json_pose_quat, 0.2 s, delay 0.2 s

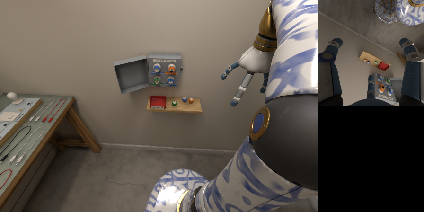R 373 -160 369, 3 -1 -100, 13 99 -1, 142, tips 0 -79 147, 68 40 147, -68 40 147. Base. Camera 19 147 676, 68 -4 -73, -5 -100 0
{"arm": {"position": [0.373, -0.160, 0.369], "rotation": [0.014, 0.063, 0.998, -0.006], "gripper": 0.142, "thumb": [0.000, -0.079, 0.147], "index": [0.068, 0.040, 0.147], "middle": [-0.068, 0.040, 0.147]}, "base": [0.000, 0.000, 0.000]}

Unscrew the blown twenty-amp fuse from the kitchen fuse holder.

{"arm": {"position": [0.437, -0.128, 0.340], "rotation": [0.095, 0.352, 0.931, 0.008], "gripper": 0.109, "thumb": [0.000, -0.065, 0.147], "index": [0.052, 0.030, 0.147], "middle": [-0.052, 0.030, 0.147]}}
